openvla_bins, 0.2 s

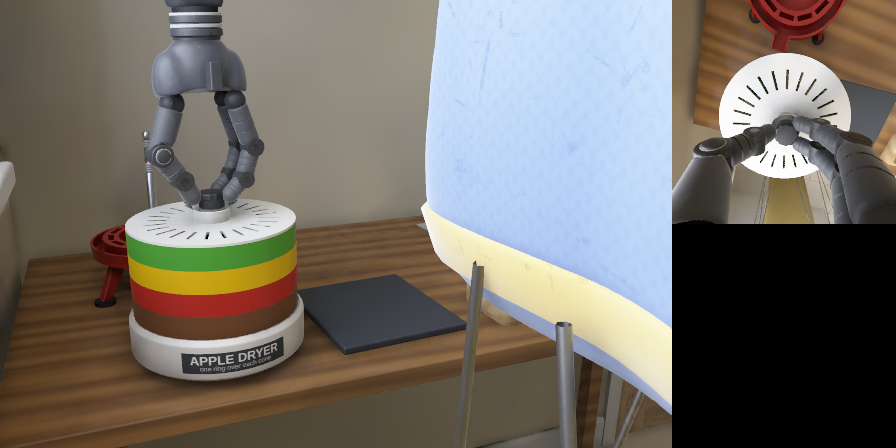R -159 -46 800, 1 96 30, 83 -18 53, 21, tips 0 -21 176, 15 20 178, -15 23 178. Base. Camera 400, 0 -96 -28

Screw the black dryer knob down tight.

128 128 129 128 205 151 9 128 128 128 128 128 128 128 128 128 128 128 128
